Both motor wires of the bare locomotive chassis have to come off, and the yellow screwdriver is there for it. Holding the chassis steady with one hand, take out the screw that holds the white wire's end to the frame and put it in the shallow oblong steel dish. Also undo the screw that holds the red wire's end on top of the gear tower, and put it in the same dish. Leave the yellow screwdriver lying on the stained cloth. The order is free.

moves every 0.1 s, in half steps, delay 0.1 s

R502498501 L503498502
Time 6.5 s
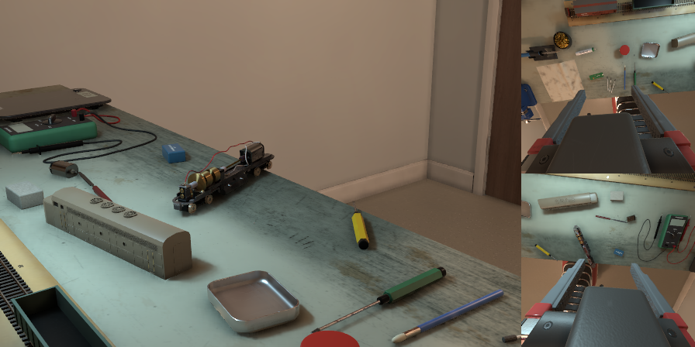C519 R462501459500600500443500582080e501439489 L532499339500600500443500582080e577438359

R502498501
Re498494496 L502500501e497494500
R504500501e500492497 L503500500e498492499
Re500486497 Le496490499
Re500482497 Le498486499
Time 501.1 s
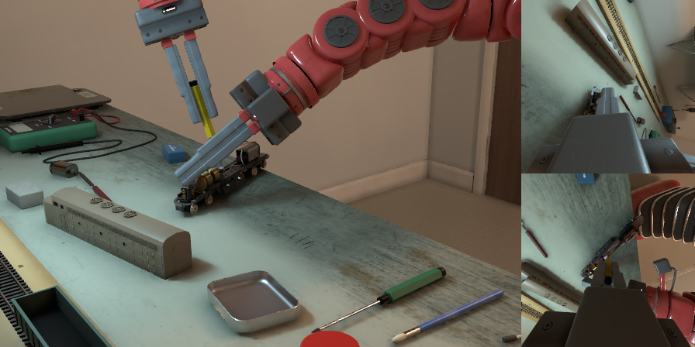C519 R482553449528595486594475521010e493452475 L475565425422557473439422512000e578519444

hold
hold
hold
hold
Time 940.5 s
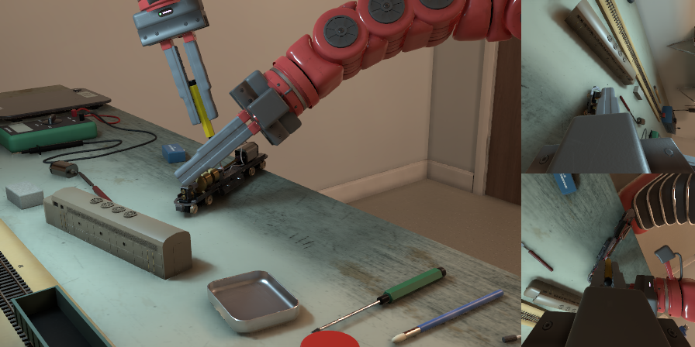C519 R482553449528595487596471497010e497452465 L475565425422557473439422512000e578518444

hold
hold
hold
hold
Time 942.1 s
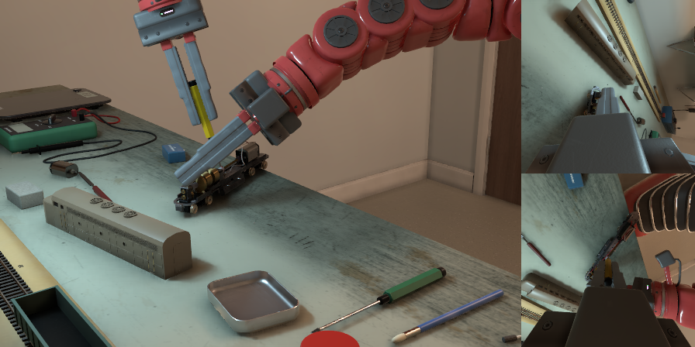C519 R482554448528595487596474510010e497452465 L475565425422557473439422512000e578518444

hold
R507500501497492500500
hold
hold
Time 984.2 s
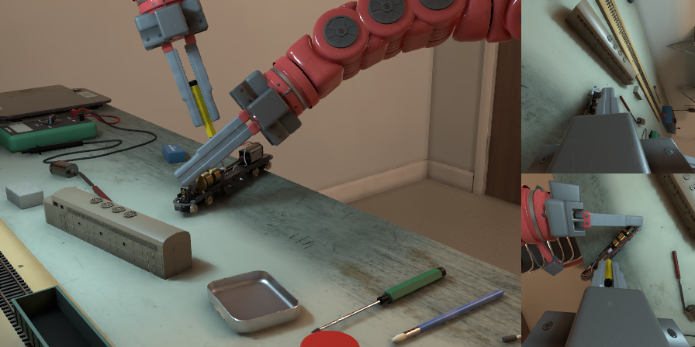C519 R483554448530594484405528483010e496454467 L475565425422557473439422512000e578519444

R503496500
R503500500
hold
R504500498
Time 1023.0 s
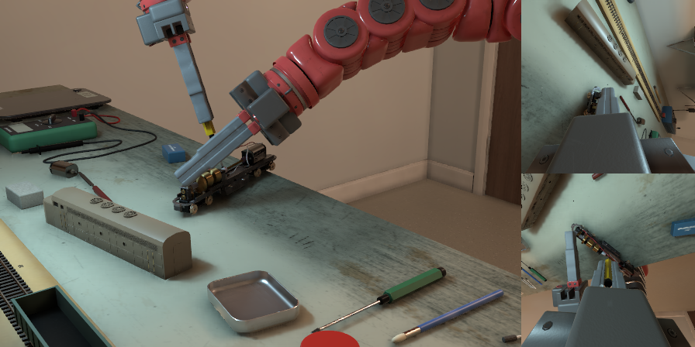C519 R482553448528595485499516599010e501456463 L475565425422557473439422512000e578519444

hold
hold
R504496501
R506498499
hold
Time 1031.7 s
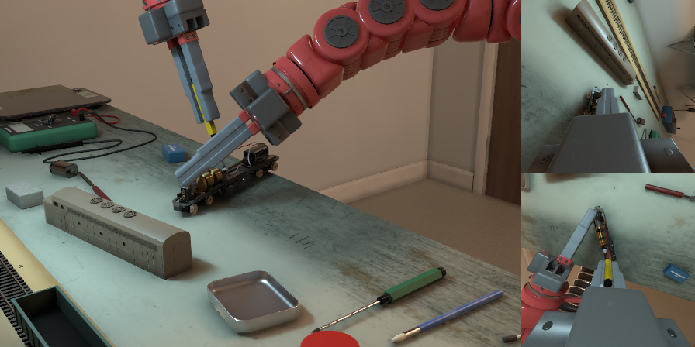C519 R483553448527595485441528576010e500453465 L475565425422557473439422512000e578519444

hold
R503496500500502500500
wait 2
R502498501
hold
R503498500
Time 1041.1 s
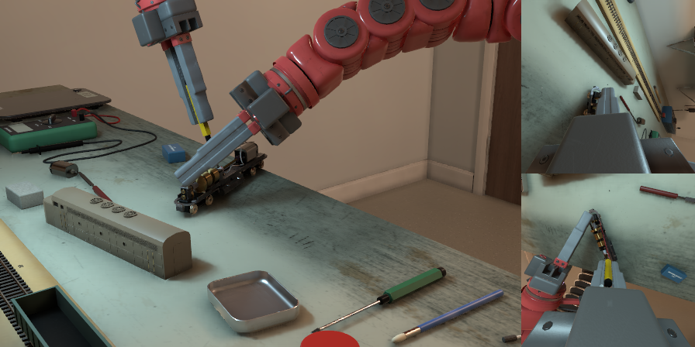C519 R481554448528595485442529576010e499455465 L475565425422557473439422512000e578519444

R504496501496486502500
R504496501496488502500
R503496500497492500500
hold
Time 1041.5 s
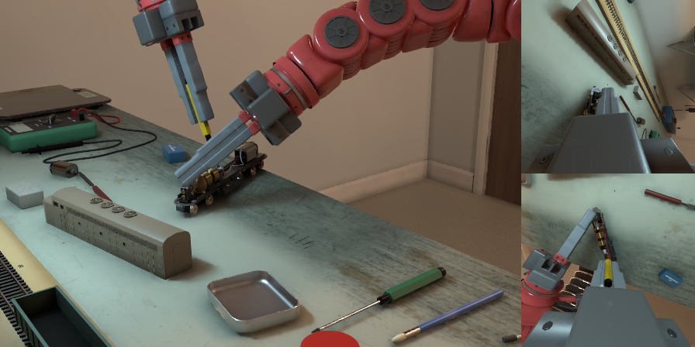C519 R481553448528595485436530571010e499454465 L475565425422557473439422512000e578519444

hold
hold
R504498498
hold
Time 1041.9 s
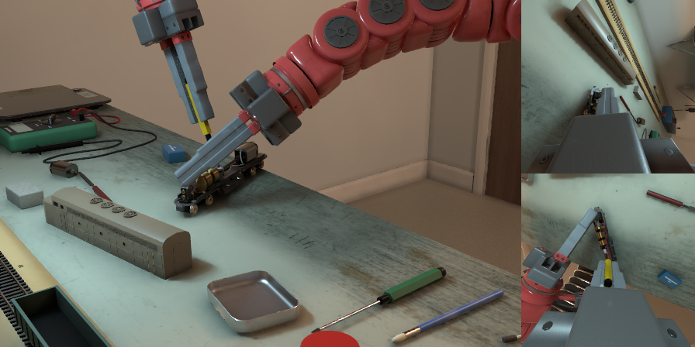C519 R481553449528595485435531569010e498454465 L475565425422557473439422512000e578519444

R507498498
R506500499
R506500499
hold
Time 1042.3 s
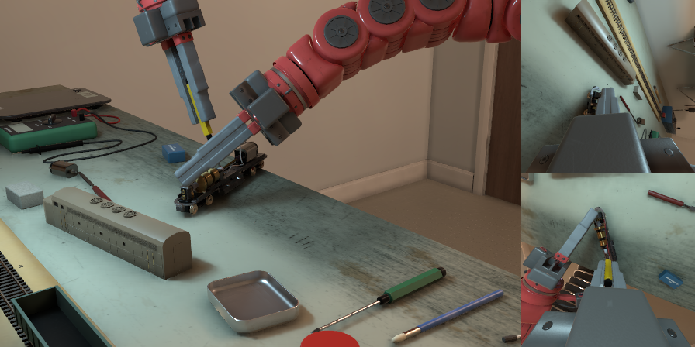C519 R481554448528595485435530569010e499454465 L475565425422557473439422512000e578519444

R504500498
hold
hold
hold
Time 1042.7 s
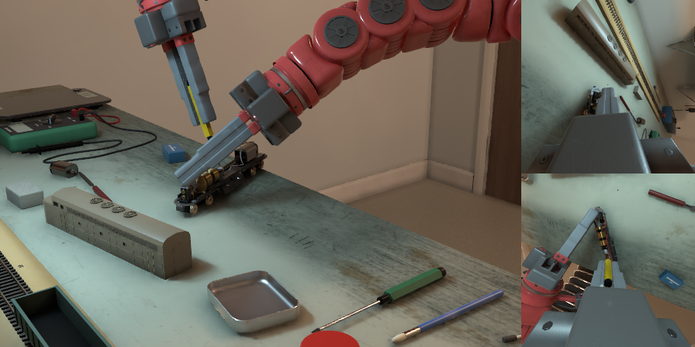C519 R482554448528595485435530569010e499454465 L475565425422557473439422512000e578519444

hold
hold
hold
hold
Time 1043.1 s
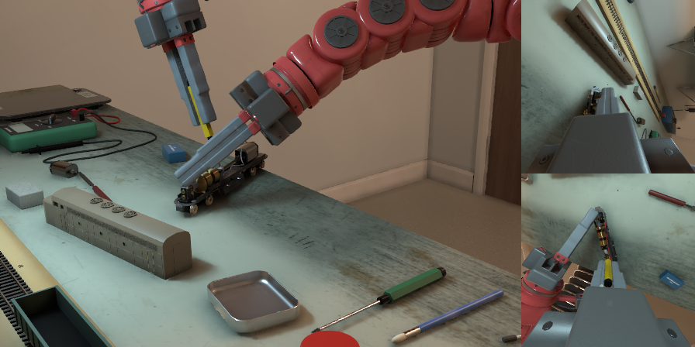C519 R482554448528595485435530569010e499455465 L475565425422557473439422512000e578519444

R503498500
hold
R503500500
hold
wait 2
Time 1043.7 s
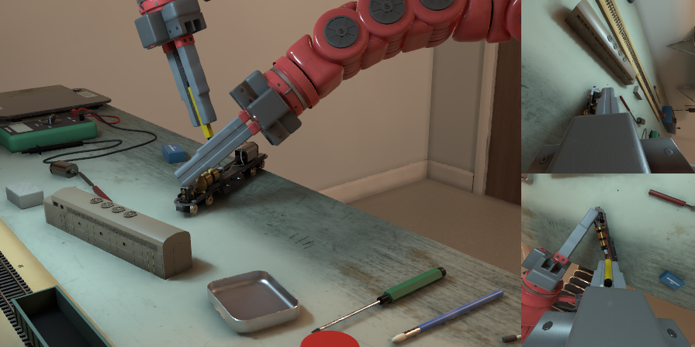C519 R482554448528595485435530569010e499455465 L475565425422557473439422512000e578519444

hold
hold
hold
hold
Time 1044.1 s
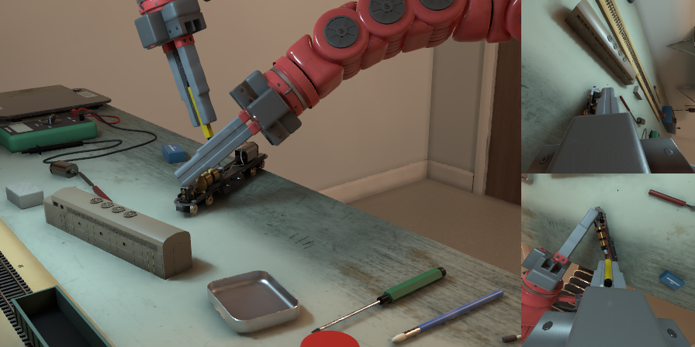C519 R482554448528595485435531569010e499455465 L475565425422557473439422512000e578519444

hold
hold
hold
hold
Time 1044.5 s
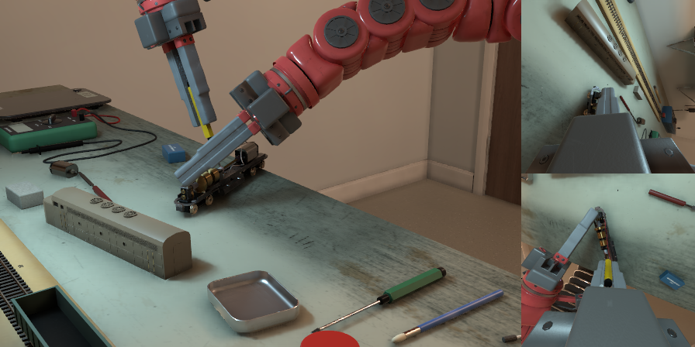C519 R482554448528595485435531569010e499455465 L475565425422557473439422512000e578519444

hold
hold
R504500501495484503500
R504500501491472505500
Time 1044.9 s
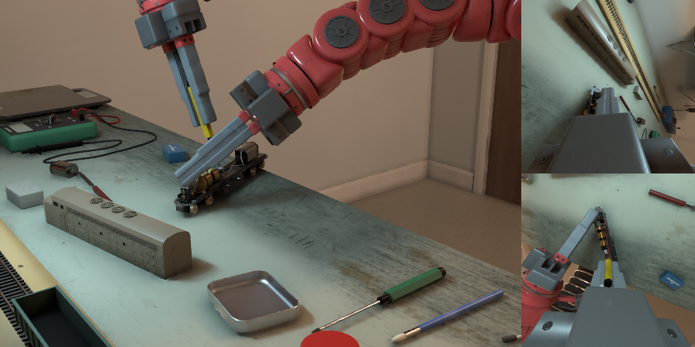C519 R482554448528595485435531569010e499455465 L475565425422557473439422512000e578519444

R504500501492474504500
R503500500496484502500
hold
hold
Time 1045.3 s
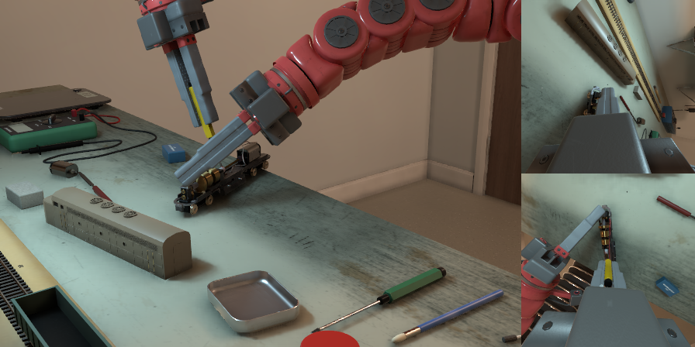C519 R482554448529595484426532559010e498454466 L475565425422557473439422512000e578519444

hold
hold
hold
hold
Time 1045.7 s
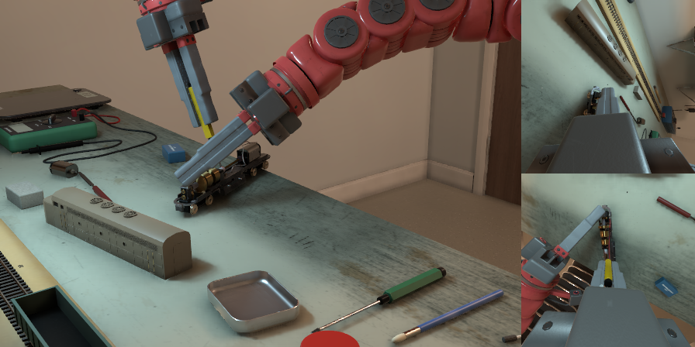C519 R482554448528595485426532559010e498454465 L475565425422557473439422512000e578519444

hold
R503498500499498502500
R503498500495484503500
R502498501491472505500
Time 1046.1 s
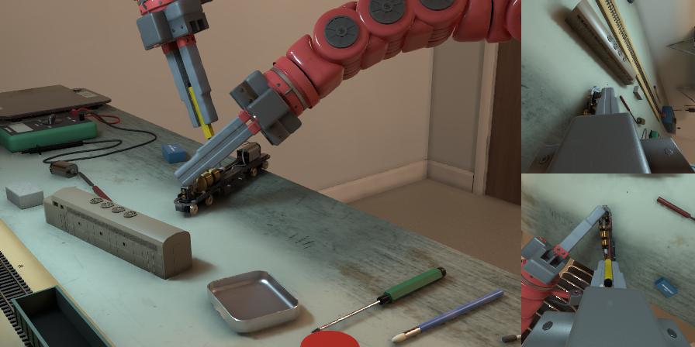C519 R482554448528595485425532558010e498454465 L475565425422557473439422512000e578519444

R503498500493474505500
hold
hold
hold
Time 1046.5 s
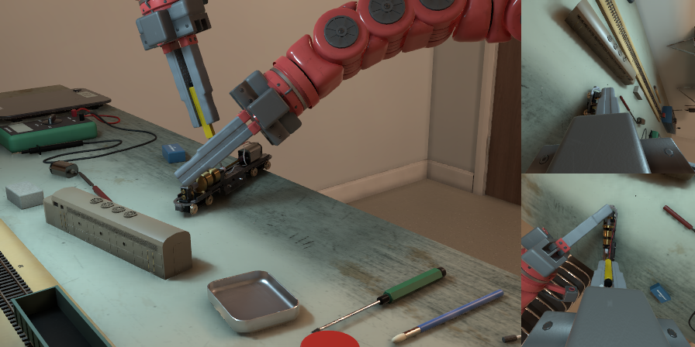C519 R482554448528595485418532547010e498454466 L475565425422557473439422512000e578519444

R500498500500500500500
hold
hold
hold
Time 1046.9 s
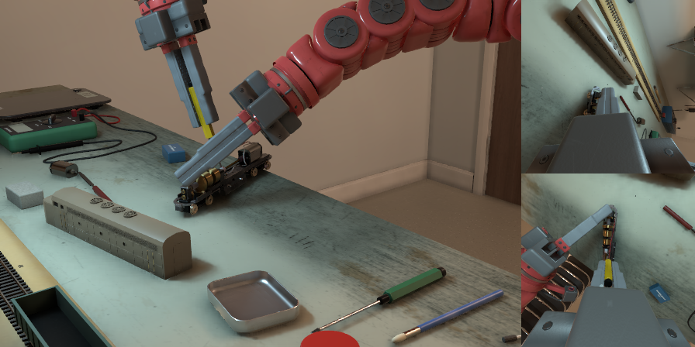C519 R482554448528595485418532547010e498454466 L475565425422557473439422512000e578519444

hold
hold
R500494500
R499492502
R498490503
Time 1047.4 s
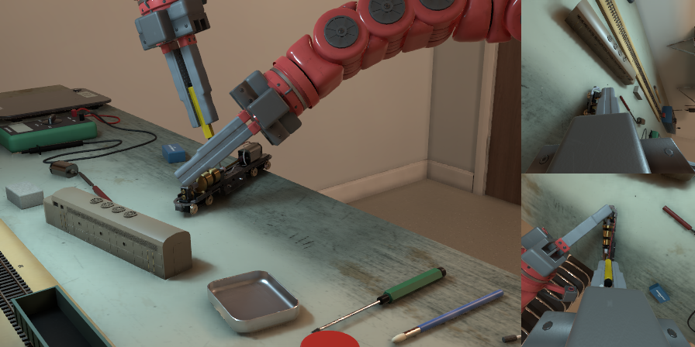C519 R482554448528595485418532547010e498454466 L475565425422557473439422512000e578519444

R498492503
hold
hold
hold
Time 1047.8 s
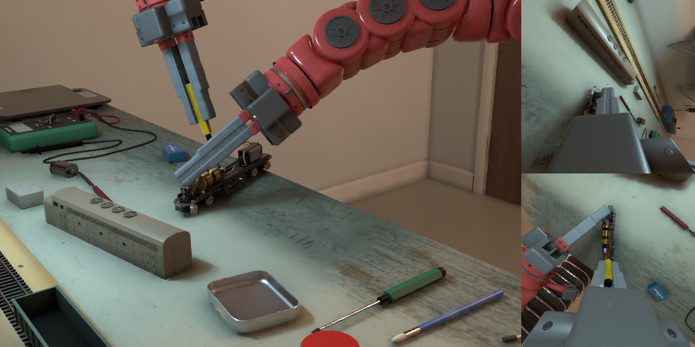C519 R481553449528595485418532547010e497453466 L475565425422557473439422512000e578519444

R504496498503508500500
R506498499504516498500
R504498501505522497500
R503498500507524495500
R503496500508526496500
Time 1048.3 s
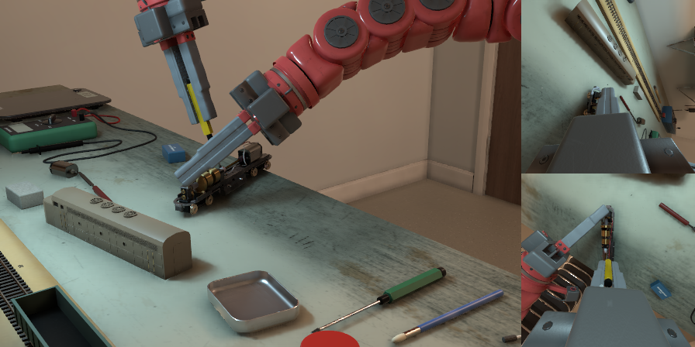C519 R482553449528595484423532555010e498453466 L475565425422557473439422512000e578519444

R506498499508524496500
R506498499505518497500
hold
hold
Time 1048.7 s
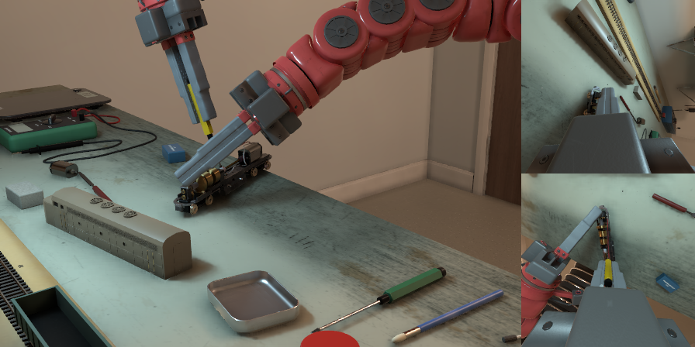C519 R482553449528595484430531564010e498454466 L475565425422557473439422512000e578519444

hold
R504498501
hold
R503498500500496500500
R505498497499490502500
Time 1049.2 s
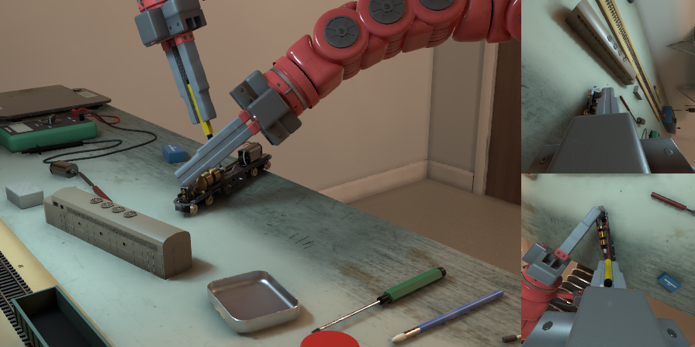C519 R482553448528595484431532566010e498454466 L475565425422557473439422512000e578519444

R505498497496484502500
R507498498495480503500
R506500499493480505500
R504500498493480505500
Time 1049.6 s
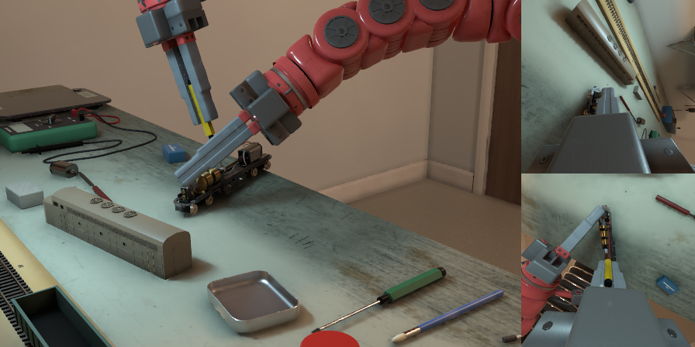C519 R482554448529595485427532560010e498454465 L475565425422557473439422512000e578519444

R501500498495484503500
R500498500494486501500
R503498500496490502500
hold
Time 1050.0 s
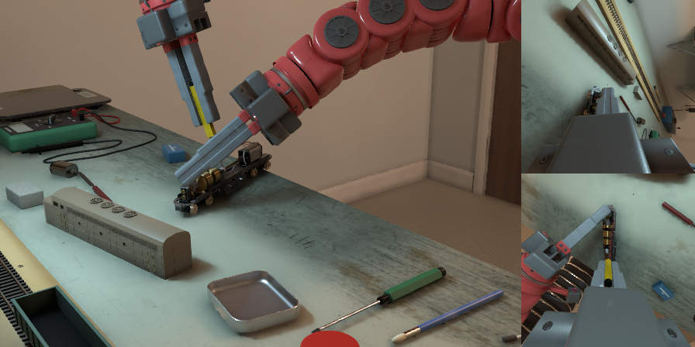C519 R482554448529595485420532551010e498453466 L475565425422557473439422512000e578519444

hold
hold
hold
hold
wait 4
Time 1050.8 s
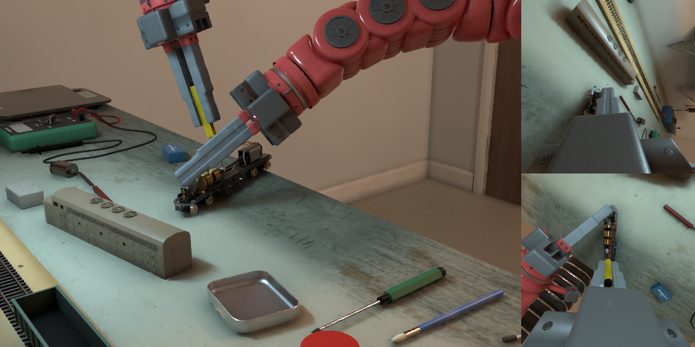C519 R483554448528595484419532549010e498453466 L475565425422557473439422512000e578519444

hold
R502498501
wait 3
R503498500
hold
hold
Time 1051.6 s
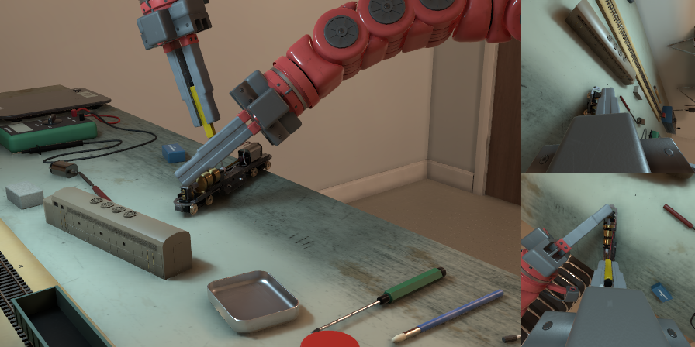C519 R483554448528595484419532549010e498453466 L475565425422557473439422512000e578519444

R503500500
hold
hold
R503500500496486502500
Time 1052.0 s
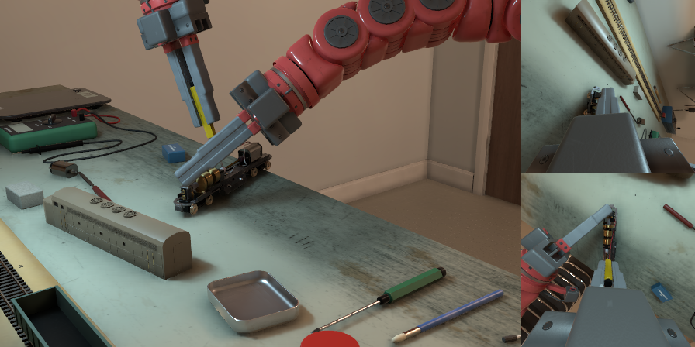C519 R483554448528595484419532549010e498453466 L475565425422557473439422512000e578519444

R503500500492472504500
R503500500492474504500
hold
hold
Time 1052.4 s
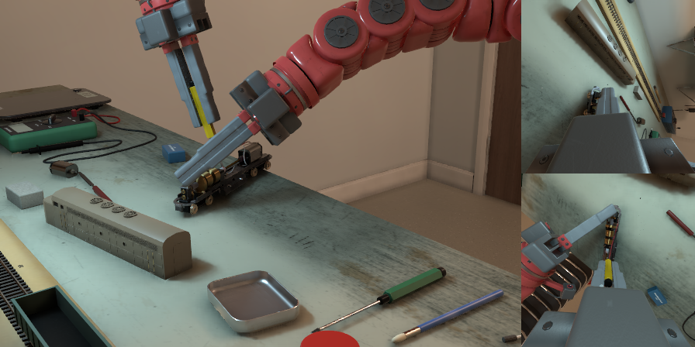C519 R482554448529595484414533539010e497453466 L475565425422557473439422512000e578519444

hold
hold
hold
hold
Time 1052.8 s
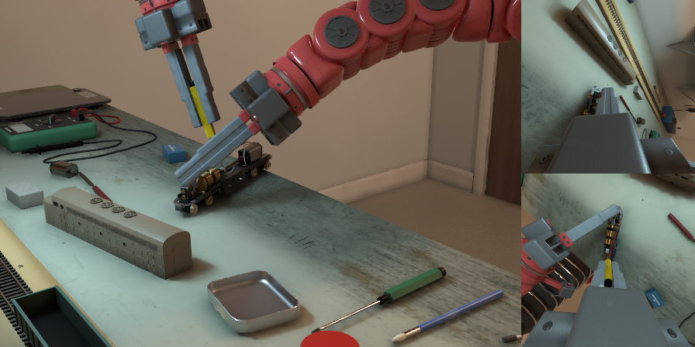C519 R482554448529594484413533537010e497453466 L475565425422557473439422512000e578519444

R504498498496484505500
R504500498493472505500
R504500498493472505500
hold
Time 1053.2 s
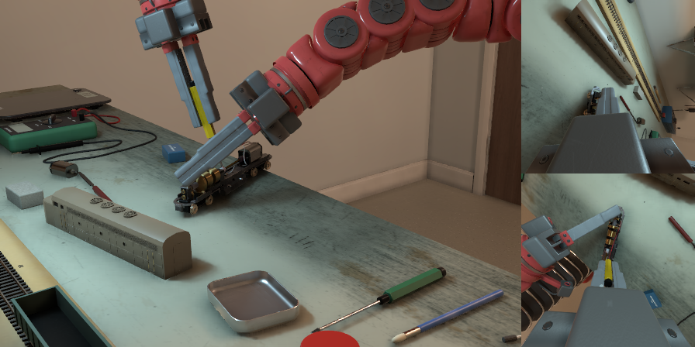C519 R482554448528595484410532531010e497453466 L475565425422557473439422512000e578519444

hold
hold
hold
hold
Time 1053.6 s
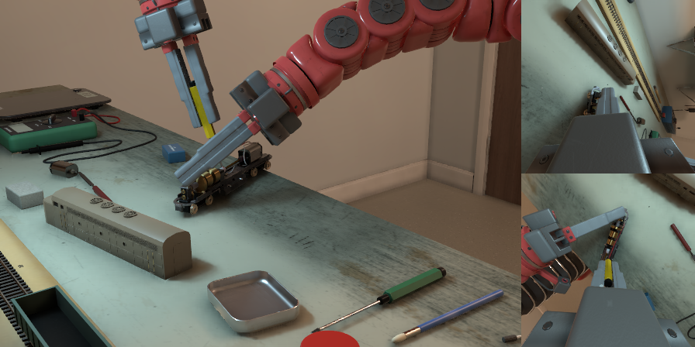C519 R482554448528595485408531523010e497453466 L475565425422557473439422512000e578519444

R504500501494486501500
R504500501490474503500
R504500501492474504500
hold
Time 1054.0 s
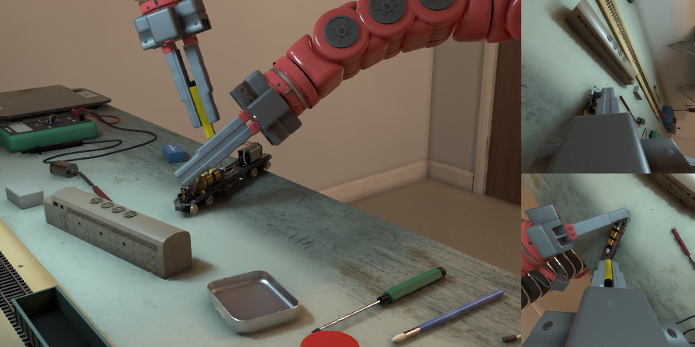C519 R482554448529595484406531515010e496453466 L475565425422557473439422512000e578519444

R506500499499492502500
hold
hold
hold
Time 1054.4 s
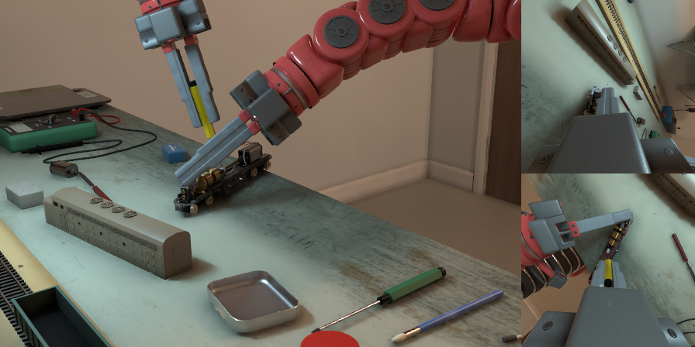C519 R482554448528595484405530509010e496452467 L475565425422557473439422512000e578519444

R504500501496486502500
R504500501492474504500
R504500501492474504500
hold
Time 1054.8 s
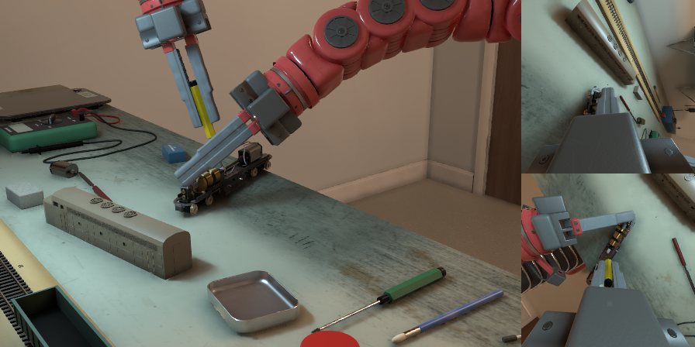C519 R483554448528595484404528499010e496452467 L475565425422557473439422512000e578519444

hold
hold
hold
R503500500496486502500
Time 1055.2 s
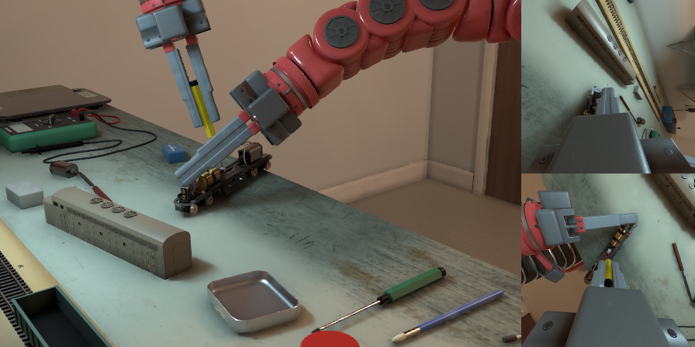C519 R483554448528595484404528496010e496452467 L475565425422557473439422512000e578519444

R503500500492472504500
R503500500492474504500
R503500500496484502500
hold
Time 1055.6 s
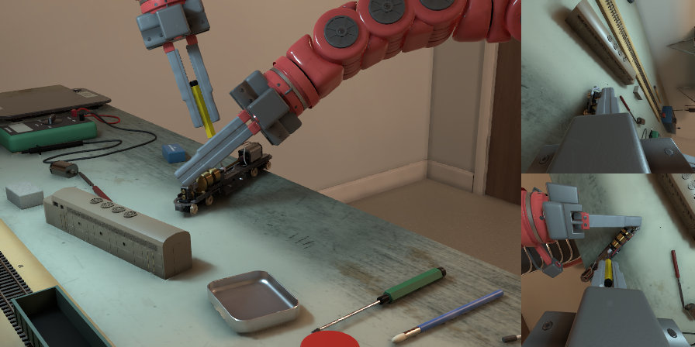C519 R483554448528595484405526483010e495452467 L475565425422557473439422512000e578519444

hold
hold
R503500500496484502500
R503500500492472504500
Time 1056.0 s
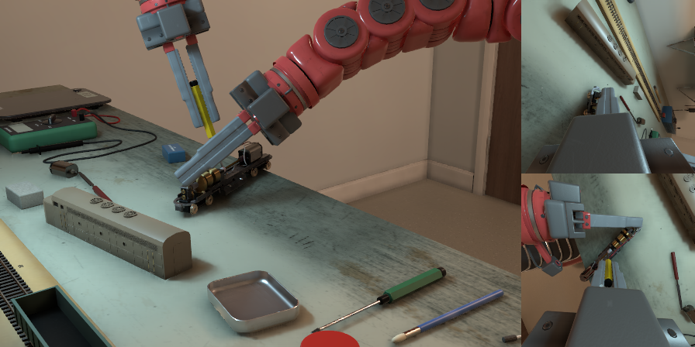C519 R483554448529595484405526482010e495452467 L475565425422557473439422512000e578519444

R503500500492474504500
hold
hold
hold
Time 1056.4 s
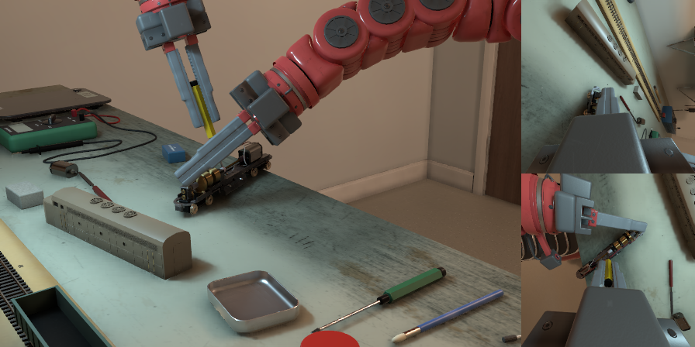C519 R482554448529594484408523469010e495452467 L475565425422557473439422512000e578519444

hold
R503500500496486502500
R503500500492472504500
R503500500492474504500
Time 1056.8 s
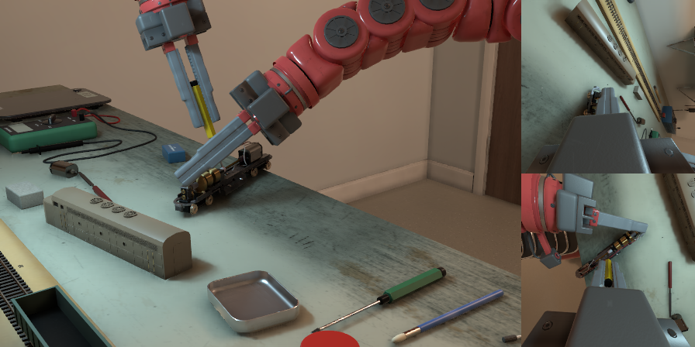C519 R482554448529594484409522465010e495452467 L475565425422557473439422512000e578519444

hold
hold
R503500500500498500500
hold
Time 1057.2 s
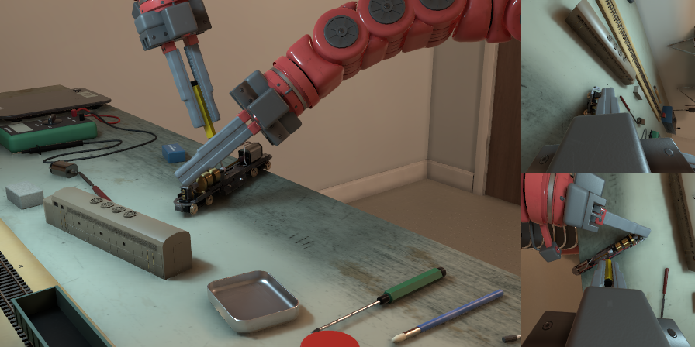C519 R482554448529594484412520456010e495452468 L475565425422557473439422512000e578519444

hold
R503500500496486502500
R503500500492472504500
R503500500492474504500
